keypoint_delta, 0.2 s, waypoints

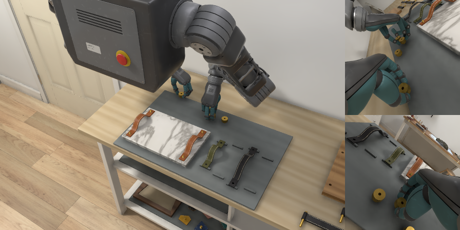R 109 1057 1114, 0 100 -1, -44 0 -90, 21, tips 15 29 124, 23 65 125, 6 66 125, -10 41 61. L -22 1059 1265, 1 100 1, -85 0 52, 21, tips 15 -29 124, 23 -64 125, 7 -65 125, -10 -41 60. Base. Camera 1094, -4 69 73, 100 6 0

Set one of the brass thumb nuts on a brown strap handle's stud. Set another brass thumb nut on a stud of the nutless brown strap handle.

R489475479492500487509500513t500505499i500498500m500497499r500500499 L487479489511500490488500509t500495499i500503499m499503499r500500501 B500500500
